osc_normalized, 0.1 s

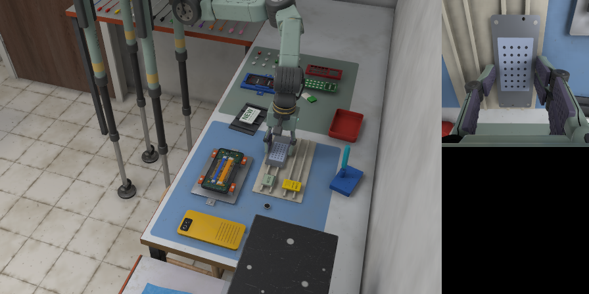R 668 -426 26, 0 0 -100, -100 0 0, 55. Base. Camera 812 -1380 926, -24 69 -69, 95 32 -1

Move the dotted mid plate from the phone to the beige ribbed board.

[0.000, 0.000, 0.000, -0.005, 0.000, 0.000, -0.12, 0.000, 0.000, 0.000]
